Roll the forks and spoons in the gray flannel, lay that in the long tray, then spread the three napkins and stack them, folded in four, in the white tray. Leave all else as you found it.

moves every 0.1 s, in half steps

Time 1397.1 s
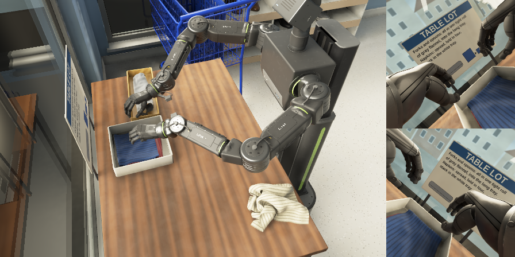C546 R432730492459584465425447462024t512521604i518558605m503558605r490558602l477560592e502682579 L441729459447584511585553502024t513479605i517443605m503442606r489442602l477440592e547702413

R553462526 L558464502
R545468523 L552470502
R536474518 L541476503
R522484509 L525484502
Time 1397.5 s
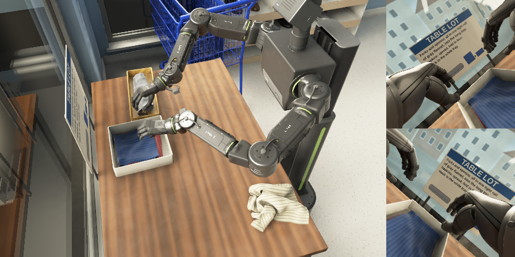C546 R440724496459584465425447461024t512521604i518558605m503558605r490558602l477560592e504677586 L450724459447584511585553502024t513479605i517443605m503442606r489442602l477440592e552700408

R511492506
hold
hold
hold
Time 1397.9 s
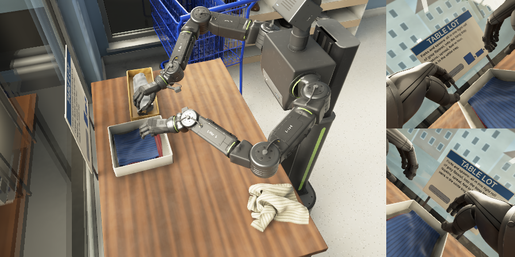C546 R441723496459584465424447461024t512521604i518558605m503558605r490558602l477560592e505677587 L451723459447584511585553502024t513479605i517443605m503442606r489442602l477440592e553699407

hold
R502494501 L504496501
R502486501e499486496 L502486501e497484503
R502472501e499472496 L502472501e497470503
R502456501e499458496 L502456501e497454503
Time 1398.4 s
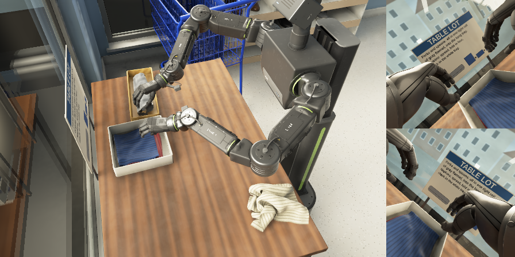C546 R440721496459584465424447461024t512521604i518558605m503558605r490558602l477560592e505674587 L451721459447584511585553502024t513479605i517443605m503442606r489442602l477440592e553697407

R504444501e499448496 L504444501e497446503
R504432501e499438497 L504432501e497438501
R502430501e499436496 L502432501e497438501
R502436501e499440496 L502436501e497440503
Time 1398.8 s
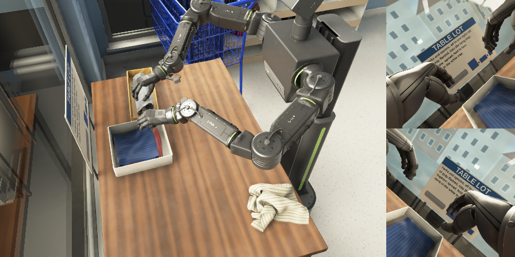C546 R441710496459584465424447461024t512521604i518558605m503558605r490558602l477560592e505665587 L451710459447584511585553502024t513479605i517443605m503442606r489442602l477440592e553688407

R503438499e499442496 L502438501e497442503
R502440501e499444496 L502440501e497442503
R502442501e499446497 L502442501e497444503
R502444501e499446497 L504444501e497446503
